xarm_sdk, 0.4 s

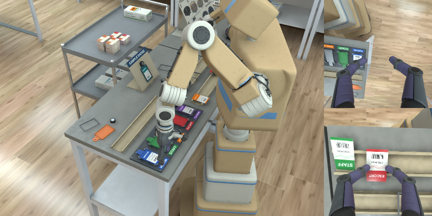R 75 -533 34, -24 11 -97, 42 91 0, 36, tips 0 -27 146, 0 25 146. L 324 332 226, 0 0 -100, 22 98 0, 53, tips 0 35 146, 0 -35 147. Base. Camera 261 1165 1204, 7 -75 -66, -100 -8 0
right.set_servo_cartesian([74.7, -532.6, 33.6, -179.9, -15.0, 155.4])
right.set_gripper_position(240)
right.move_thumb(0.0, -27.2, 145.8)
right.move_index(0.0, 25.0, 146.3)
left.set_servo_cartesian([324.5, 331.5, 225.7, 179.9, 0.1, 167.5])
left.set_gripper_position(360)
left.move_thumb(0.0, 35.3, 145.9)
left.move_index(0.0, -34.6, 146.7)
base.move(0.0, 0.0, 0.0)

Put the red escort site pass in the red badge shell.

right.set_servo_cartesian([74.6, -532.2, 49.3, -179.9, -15.1, 155.4])
right.set_gripper_position(139)
right.move_thumb(0.0, -24.2, 145.0)
right.move_index(0.0, 21.0, 145.4)
left.set_servo_cartesian([324.1, 332.0, 225.8, 180.0, 0.1, 167.5])
left.set_gripper_position(359)
left.move_thumb(0.0, 35.3, 146.0)
left.move_index(0.0, -35.3, 146.8)
